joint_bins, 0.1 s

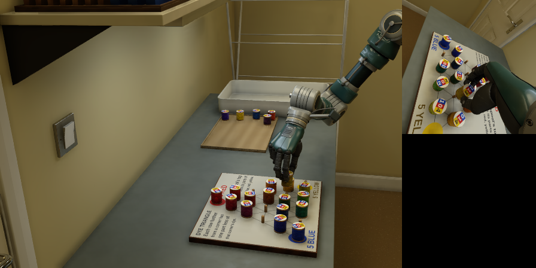R joints 20 29 -13 104 27 -76 12, 578 -211 96, 5 0 -100, 99 12 5, 25, tips 15 27 124, 24 67 125, 6 67 125, -10 43 56, -22 42 51. Torso joints 791. Base. Camera 1589 512 708, -64 -68 -37, -72 69 -4

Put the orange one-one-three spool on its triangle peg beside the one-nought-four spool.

126 127 127 126 127 132 128 28 128 128 128 128 128 128 128 128 128 128 128 128 128 128 128 128 128 128 128
